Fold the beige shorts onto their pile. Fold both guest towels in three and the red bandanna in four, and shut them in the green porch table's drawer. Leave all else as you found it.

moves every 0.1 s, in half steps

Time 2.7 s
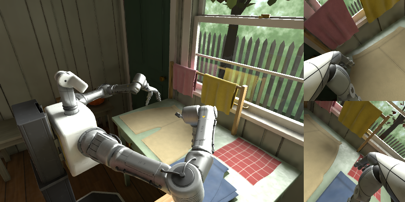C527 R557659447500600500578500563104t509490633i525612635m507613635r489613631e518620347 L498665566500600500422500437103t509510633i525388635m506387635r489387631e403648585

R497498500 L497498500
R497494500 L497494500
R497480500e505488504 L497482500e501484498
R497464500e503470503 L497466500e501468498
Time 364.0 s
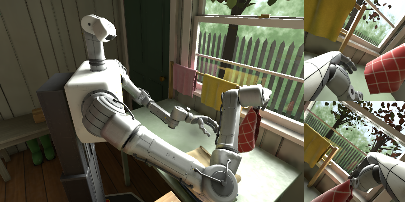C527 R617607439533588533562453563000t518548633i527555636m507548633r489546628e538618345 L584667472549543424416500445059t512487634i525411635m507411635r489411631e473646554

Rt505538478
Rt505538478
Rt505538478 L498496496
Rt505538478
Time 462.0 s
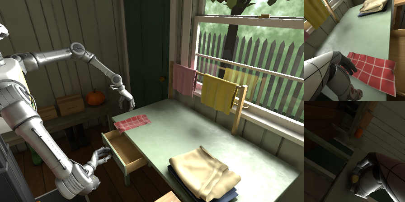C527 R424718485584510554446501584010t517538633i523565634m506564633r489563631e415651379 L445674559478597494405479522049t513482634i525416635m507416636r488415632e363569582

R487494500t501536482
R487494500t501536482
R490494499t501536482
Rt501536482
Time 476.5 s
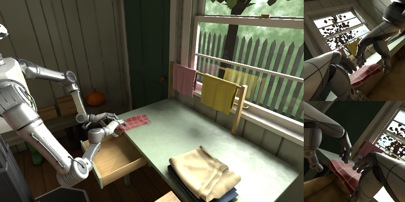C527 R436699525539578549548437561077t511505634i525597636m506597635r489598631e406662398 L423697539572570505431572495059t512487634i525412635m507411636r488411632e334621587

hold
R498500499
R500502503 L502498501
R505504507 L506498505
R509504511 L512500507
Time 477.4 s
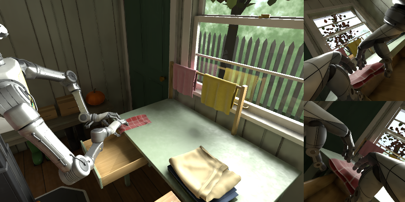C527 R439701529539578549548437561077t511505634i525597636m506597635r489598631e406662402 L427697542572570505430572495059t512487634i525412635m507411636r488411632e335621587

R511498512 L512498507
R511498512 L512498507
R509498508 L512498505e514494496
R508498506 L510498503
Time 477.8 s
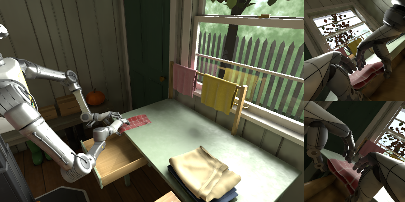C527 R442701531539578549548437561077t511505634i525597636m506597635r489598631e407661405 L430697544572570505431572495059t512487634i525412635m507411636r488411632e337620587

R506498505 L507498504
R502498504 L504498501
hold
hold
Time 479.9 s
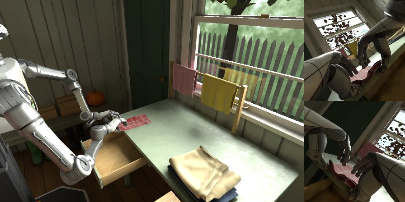C527 R439696528539578549548437561042t514522634i525580636m506579635r489578631e408661401 L429695543572570505431572495030t515471633i525425635m507423635r488426632e336618588

R495494493t501504500i500494500m500495500r500496500 L494496498t500499501i500503501m500504501
R495494493t501504500i500494500m500495500r500496500 L496496499i500505500m500504500r500504500
R495494493t501504500i500495500m500495500r500496500 L496496499t500497500i500505500m500505500r500503500
R495494493t501504500i500495500m500495500r500495500 L495496496t501496500i500505500m500505500r500504500
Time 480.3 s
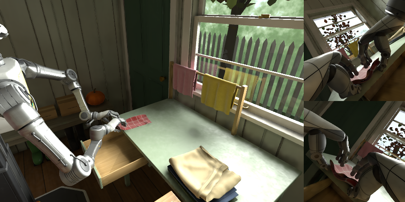C527 R439695527539578549548437561029t515527634i525572636m506573635r489573631e408661400 L428694543572570505430572495024t515470634i525430636m506428635r488430632e335618588

R495496493t501504500i500496500m500495500r500495500 L495496496i500504500m500505500r500504500
Rt501504500i500495500m500495500r500495500 L496498499t501497500i500504500m500505500r500504500
R495500496t501504500i500496500m500495500r500496500 L496500499t501496500i500504500m500505500r500504500
R494500495t501504500i500495500m500495500r500496500 L494502498i500504500m500505500r500504500
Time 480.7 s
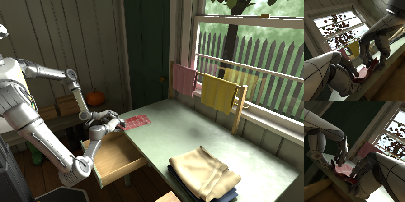C527 R438694526539578549548437561019t515532634i525566636m506566635r489567631e408661399 L427694543572570505431572495014t516465634i525435636m506435635r488435632e335618588

R495500493t501504500i500496500m501495500r500496500 L494502498t501496500i500504500m500504500r500504500
R495502493t501504500i500495500m501495500r500495500 L496500499t501496500i500504500m500504500r500504500
Rt501504500i500494500m500495500r500495500 L496500499i500506500m500505500r500506500
R497500495t501504500i500494500m500495500r500495500 L496500499t501496501i500506500m500505500r500506499
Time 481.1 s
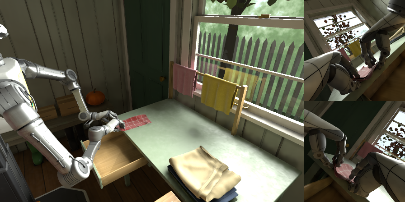C527 R437695525539578549548437561007t516537634i525560636m507560635r489561631e407661398 L426695543572570505431572495004t517460634i525441636m506440636r488440632e334619588

Rt501504500i500493499m500495500r500495500 L496500499i500507499m500505499r500506499
Rt501504500i500493499m500495500r500495500 Lt501495500i500506499m500505500r500506500
Rt501504500m500494500r500495500 Lt501493500m500505500
Rt501506500r500495500 Lt501491499i499504499m500505500
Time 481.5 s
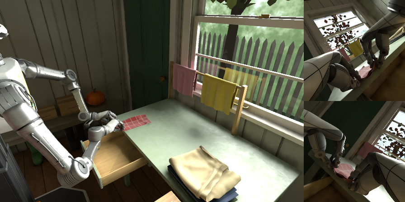C527 R437695525539578549548437561000t516538635i526554636m507555636r489554631e407661398 L426695543572570505431572495000t517459636i526445636m507445636r488448632e334619588

Rt501505499m500497499 Lt502483494i497509496m500505497
Rt503522492i497488495m499492496 Lt504466485i494519492m499511494
Rt505537483i494480490m498487493 Lt507453474i492526487m498515491
Rt506544476i492476487m498485491 Lt507453474
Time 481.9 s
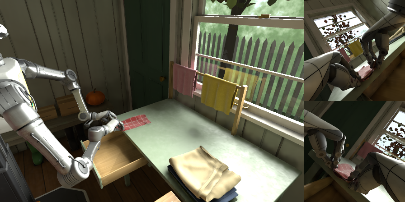C527 R437695525539578549548437561000t517539635i526553635m507554637r489551631e407661398 L426695543572570505431572495000t517458636i527448635m507446636r488449632e334619588

Rt506544476 Lt507454474i491522488
Rt506543476 Lt507454475i492523488
Rt506543477 Lt507454475
R503500500t506541477 Lt507454475
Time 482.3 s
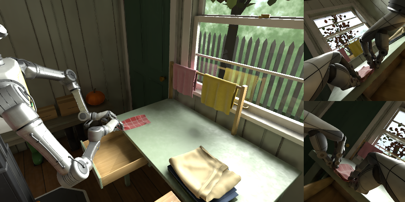C527 R437695525539578549548437561000t517543634i526554636m507554636r489551631e407661398 L426695542572570505431572495000t517457635i526447635m508445636r488449632e334619588

R503500500t505540478 Lt506455475i492524487
R503500497t505540478 Lt506455475
Rt506540478 Lt506455475
Rt505540478 Lt506455475
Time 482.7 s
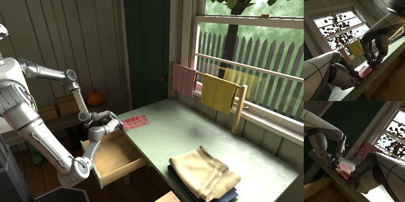C527 R437695525539578549548437561000t517543634i526554636m507553636r489551631e407661398 L426695543572570505431572495000t517456635i526447635m509445636r488449632e334619588

Rt505540478 Lt506455475
Rt505540478 Lt506455475
Rt505540478 Lt506455475
Rt505540478 Lt506455475
Rt505540478 Lt506455475
Rt505540478 Lt506455475
Rt505540478 Lt506455475
R501496498t505540478 L498496499t506455475
R501490496499500502500t505540478 L497488497499500502500t506455475
R502484494497498503500t505540478 L497480495497498503500t506455475
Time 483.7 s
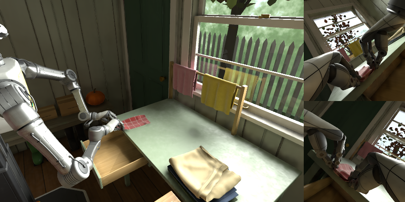C527 R437694525538578549548438561000t517543634i526554636m507554636r489551631e407661398 L426694542571570505430571495000t517456635i526447635m509445636r488449632e334618589

R502478491496498505500t505540478 L496474492498498506500t506455475
R501472490498498506500t505540478 L496470492498498506500t506455475e504476511
R501468490498498506500t505540478 L495468491496498505500t506455475
R502468488496498505500t505540478 L496466489496498505500t506455475
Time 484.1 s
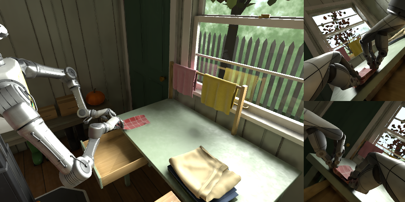C527 R437689524534581548550441563000t517543634i526554636m507554636r489551631e411658396 L425689540568573504427568492000t517456635i526447636m509445636r488449632e334615591

R502466488496498505500t505540478e533476491 L496462489498498506500t506455475
R500464487496498505500t505540478 L495460491498498506500t506455475
R502462488496498505500t505540478 L495460488496498505500t506455475
R502464488496496505500t505540478i492475487 L495460488496498505500t506455475e504476508
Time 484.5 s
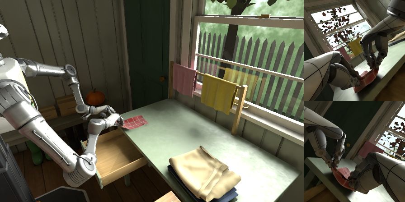C527 R438683522531583547551444565000t517543634i526554636m507554636r489551631e417654394 L425682538565576503425565489000t517456635i526447636m509445636r488449632e333610593

R502464488496496505500t505540478 L496462489499498504500t506455475e506474508
R503464487496498505500t505540478 L498462490498498506500t506455475e508474506
R503466487495500506500t505540478 L499462489496498505500t506455475e505476507
R503464487495500506500t505540478 L501462490495500506500t506455475e505472507
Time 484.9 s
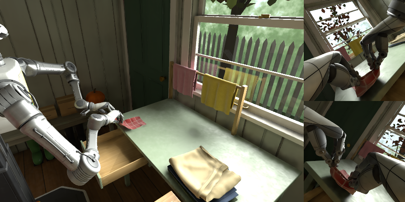C527 R438676520527585545552448568000t517543634i526554636m507554636r489551631e423649392 L425675536562578503423562487000t517456635i526446636m509445636r488449632e335605594

R504462485495500506500t505540478 L501460490496500507500t506455475e506468508
R504462485496500507500t505540478 L502458488496500507500t506455475e508468506
R504462485495500506500t505540478 L503458487496500505500t506455475e509470505
R504460483496500505500t505540478 L503458487496500505500t506455475
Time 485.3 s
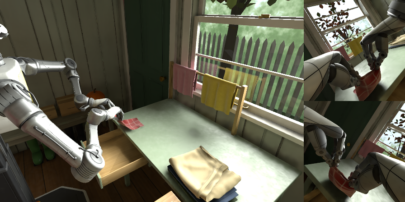C527 R438668517521588542555454570000t517543634i526554636m507554636r489551631e429643391 L426666533558581500420557484000t517456635i526446636m509445636r488449632e337599596

R506460484495500506500t505540478 L502460488496500507500t506455475
R504462485495500506500t505540478 L502460488496500507500t506455475
R504464485495500506500t505540478 L503460490495500506500t506455475e510464503
R503464484495500506500t505540478 L502462488495500506500t506455475
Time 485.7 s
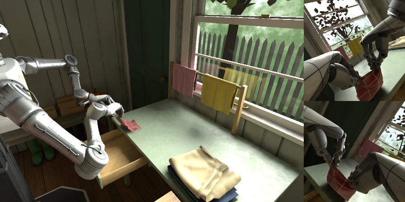C527 R439660514517590539557458571000t517543634i526554636m507554636r489551631e434637390 L427658531554584497417553482000t517456635i526446636m509445636r488449632e339592596

R503464484495500506500t505540478 L502462488495500506500t506455475
R502468486495500506500t505540478e525466498 L502464488498500506500t506455475
R502472486496500505500t505540478e523468498 L499468489498502506500t506455475
R502474486496500505500t505540478 L499472489496502505500t506455475
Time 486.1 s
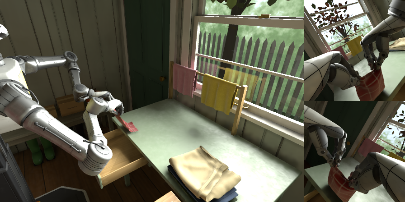C527 R440653511513592537558463572000t517543634i526555636m507554636r489551631e438631389 L427651528550586495414548481000t517456635i526446636m509445636r488449632e340586596

R500474487496500505500t505540478 L499472489496500505500t506455475
R500474487496500505500t505540478 L499472489496500505500t506456475e510472498
R499476486496500505500t505540478 L499474489497500503500t506456475
R499476486t505540478 L496474489497500503500t506456475
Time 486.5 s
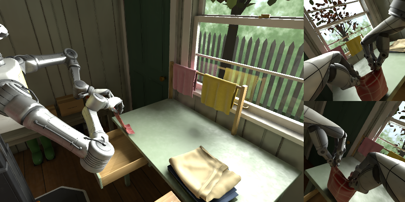C527 R439649508510593534560467573000t517543634i526555636m507554636r489551631e441626388 L428646525547588493413545480000t517456635i526446636m509445636r488449632e342582596

R500476487497500503500t505540478 L496474489496500505500t506456475
R500478487496500505500t505540478 L498476490498500506500t506456475
R500480487496500505500t505540478 L498478490498500506500t506456475
R497482487496500505500t505540478 L496480489496500505500t506456475
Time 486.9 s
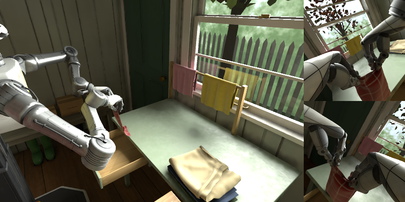C527 R439644506507594533561470574000t517543634i526555636m507554636r489551631e443622386 L428642523544589491411541479000t517456635i526446636m509445636r488449632e344577596

R497484487496500505500t505540478 L495484491496500505500t506456475
R496488489t505540478 L494488492t506456475
R495498491499502502500t505540478 L492496494499500502500t506456475e507492498
R492510491t505540478 L491506492t506456475
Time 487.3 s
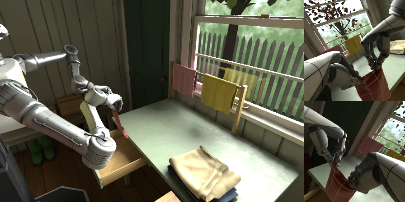C527 R439642504504595531562473574000t517543634i526555636m507554636r489551631e444620385 L427640521542590489410539478000t517456635i526446636m509445636r488449632e345575595

R491516489t505540478 L489514491t506456475
R491518489t505540478 L486518491t506456475
R489522491t505540478 L485520493t506456475
R488524490t505540478 L485522493t506456475
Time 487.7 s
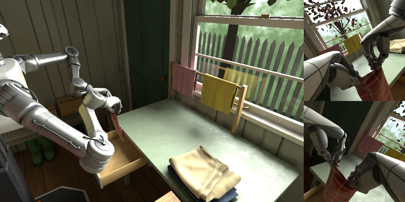C527 R437646502504595531562473574000t517543634i526555636m507554636r489551631e442623383 L425644519542590489410539478000t517456635i526446636m509445636r488449632e346579594

R488524490t505540478 L488522493t506456475
R489526491t505540478 L488522493t506456475e503518497
R491526489t505540478 L488524493t506456475e503518497
R491524489t505540478 L488522493t506456475e503518497
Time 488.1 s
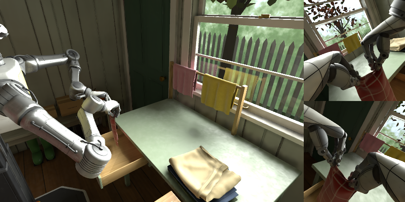C527 R435651501504595531562473574000t517543634i526555636m507554636r489551631e438627381 L423649518542590489410539478000t517456635i526446636m509445636r488449632e346584593

R491522492t505540478e494504492 L488520493t506456475
R491520492t505540478e495502493 L488518495t506456475
R492516494t505540478e492506494 L490516497t506456475
R494512495t505540478e494508495 L491510498t506456475
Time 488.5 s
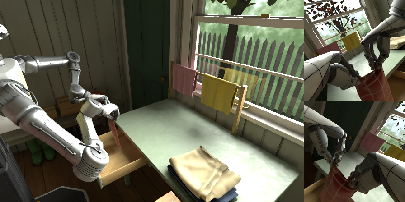C527 R433656499504595531562473574000t517543634i526555636m507554636r489551631e437628379 L421654516542590489410539478000t517456635i526446636m509445636r488449632e347588593

Rt505540478e497502497 L496502499t506456475
Rt505540478 Lt506456475
Rt505540478 Lt506456475
Rt505540478 Lt506456475
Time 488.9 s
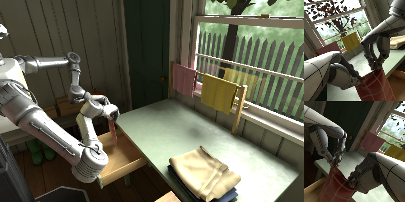C527 R433657499504595531562473574000t517543634i526555636m507554636r489551631e436629379 L421654516542590489410539478000t517456635i526446636m509445636r488449632e347588592

Rt505540478 Lt506456475
Rt505540478 Lt506456475
Rt505540478 Lt506456475
Rt505540478 Lt506456475
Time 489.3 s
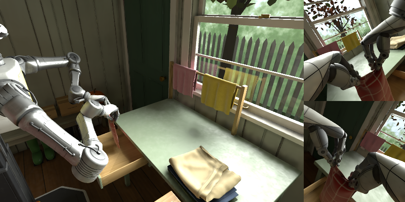C527 R433657499504595531562473574000t517543634i526555636m507554636r489551631e436629379 L421654516542590489410539478000t517456635i526446636m509445636r488449632e347588592

Rt505540478 Lt506456475
Rt505540478 Lt506456475
Rt505540478 Lt506456475
Rt505540478 Lt506456475
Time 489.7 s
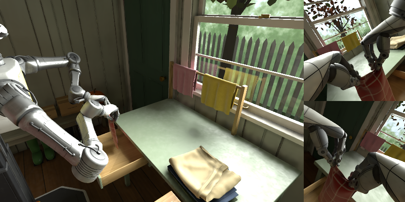C527 R433657499504595531562473574000t517543634i526555636m507554636r489551631e436629379 L421654516542590489410539478000t517456635i526446636m509445636r488449632e347588592

Rt505540478 Lt506456475
Rt505540478 Lt506456475
Rt505540478 Lt506456475
Rt505540478 Lt506456475
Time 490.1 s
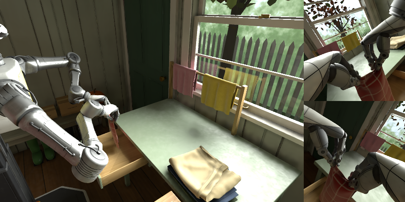C527 R433657499504595531562473574000t517543634i526555636m507554636r489551631e436629379 L421654516542590489410539478000t517456635i526446636m509445636r488449632e347588592

R498500499t505540478 L494498501t506456475
R494504495t505540478 L491502498t506456475
R490508494500500497500t505540478 L487506497501500498500t506456475
R484510492501500496500t505540478 L481510495503500497500t506456475
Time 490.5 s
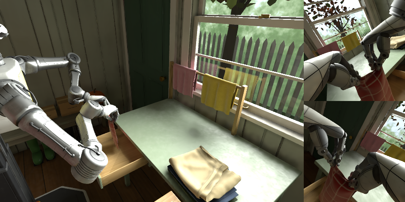C527 R432658498505595531562473574000t517543634i526555636m507554636r489551631e435630378 L420655515542590490411539478000t517456635i526446636m509445636r488449632e347590592

R479514491t505540478 L478512492503500497500t506456475
R478516489503498497500t505540478 L476514491501500496500t506456475
R478518489503498497500t505540478 L475516492501500496500t506456475
R476518488501500496500t505540478 L474518491503502497500t506456475
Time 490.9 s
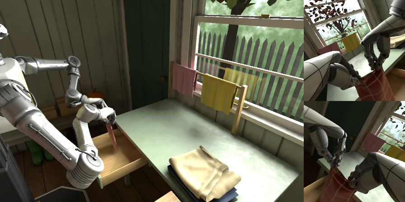C527 R428661496507594533561470574000t517543634i526555636m507554636r489551631e431634376 L416659514544589491412542479000t517456635i526446636m509445636r488449632e346596592

R476520488501500496500t505540478 L475518489503500497500t506456475e498524496
R475520487503500497500t505540478 L473518488503500497500t506456475e501524493
R474522484504500495500t505540478 L472520484502500494500t506456475e499530492
R473524480502500494500t505540478 L470522483502500494500t506456475
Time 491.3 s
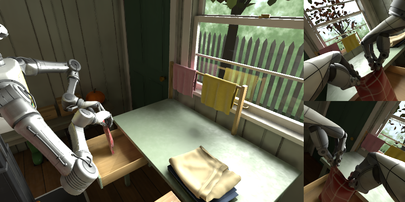C527 R423665494510593535560467573000t517543634i526555636m507554636r489551631e425639373 L411663511547588493413545480000t517456635i526446636m509445636r488449632e346602590

R471524481502500494500t505540478 L467524483504500495500t506456475
R471524481502500494500t505540478 L467522483504500495500t506456475
R471524481504500495500t505540478 L469522484502500494500t506456475e497534487
R473526483504500495500t505540478 L470524483502500494500t506456475
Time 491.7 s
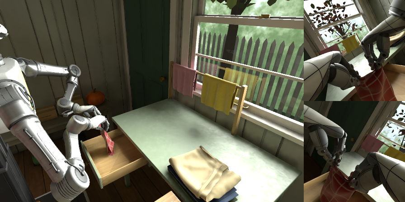C527 R417670490513592537559463572000t517543634i526555636m507554636r489551631e418644368 L405668507550586495415549481000t517456635i526446636m509445636r488449632e345610587

R474526484t505540478e474510481 L470526483t506455475
R474526481501500496500t505540478e476506482 L472526484503500497500t506455475
R474528481t505540478 L472526484t506456475
R473528483503500497500t505540478 L470524483503500497500t506456475
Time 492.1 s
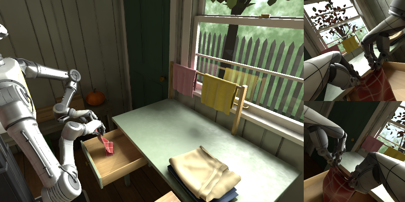C527 R412676487516591538558461571000t517543634i526555636m507554636r489551631e411646364 L400674504552585496416551482000t517456635i526446636m509445636r488449632e344618584

R474526484503500497500t505540478 L470524483t506455475
R474526484501498496500t505540478 L472526484503502497500t506455475
R476526482501500496500t505540478 L473524485t506455475
R474526484501500498500t505540478 L472524487t506455475e466540490
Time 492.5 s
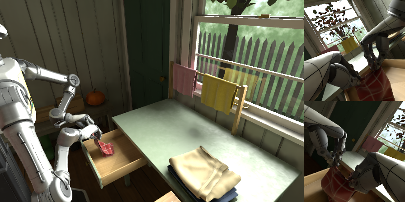C527 R407681484517590539557458571000t517543634i526555636m507554636r489551631e404648360 L395679501554584497417553483000t517456635i526446636m509445636r488449632e341626580

R476526485t505540478 L472524487t506455475
R476524485t505540478 L472524487t506455475
R476526482t505540478e480500486 L473524485t506456475
R476526482t505540478e482500487 L472524484t506455475
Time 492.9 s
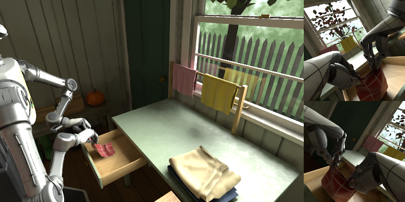C527 R402687480518590539557458571000t517543634i526555636m507554636r489551631e398649357 L389685497554584497417553483000t517456635i526446636m509445636r488449632e336633578

R476526485t505540478 L473524485t506455475e472532487
R479524485t505540478 L475522487t506455475e456536490
R480520486t505540478 L476520488t506455475
R482516487t505540478 L479516491t506456475
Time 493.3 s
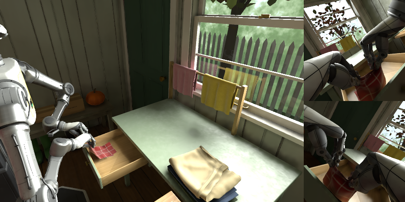C527 R397692477518590539557458571000t517543634i526555636m507554636r489551631e394650355 L384690494554584498417553483000t517456635i526446636m509445636r488449632e330640575

R485514490t505540478 L484514492t506456475
R492508494t505540478 L488506495t506455475
Rt505540478 Lt506455475
Rt505540478 Lt506455475
